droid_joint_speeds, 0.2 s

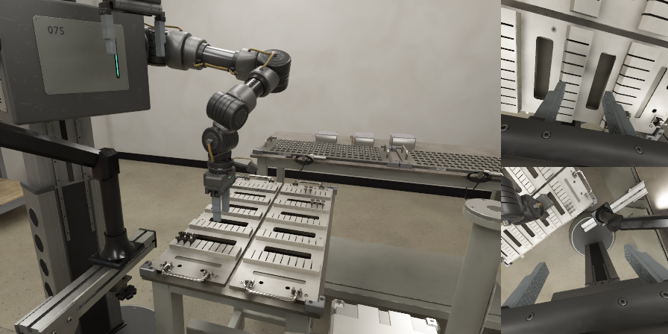R joints 138 1 -87 114 -68 44 -147, 317 20 501, 0 0 -100, 0 -100 0, 110. L joints 82 26 -114 115 -68 -18 18, 408 183 81, 0 0 -100, 36 -93 0, 54. Torso joints 825. Base. Camera 964 -421 479, -57 76 -31, 79 61 2

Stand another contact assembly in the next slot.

[0.00, 0.00, 0.00, 0.00, 0.00, 0.00, 0.00, 0.00, 0.03, 0.64, -0.04, -0.02, 0.13, 0.04, -0.68, 0.51, 0.000, 0.000, 0.000, 0.00]
